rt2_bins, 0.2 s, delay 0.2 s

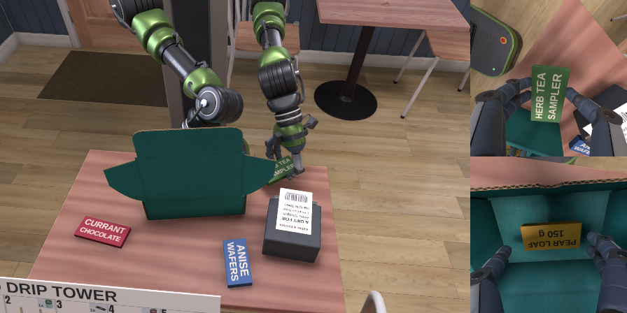R 534 -8 65, 1 1 -100, -4 100 1, 117, tips 0 -67 145, 12 66 147, -12 66 147. L 512 224 64, 0 -1 -100, 90 43 -1, 47, tips 0 32 145, 12 -32 147, -12 -32 147. Base. Camera 1074 34 742, -66 8 -74, 9 100 2

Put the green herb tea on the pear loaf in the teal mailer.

0 130 111 141 131 123 154 98 128 135 128 128 121 128 128 121 128 129 113 145 128 128 156 189 128 128 128 128 128 128 128 128 128 128 128 128
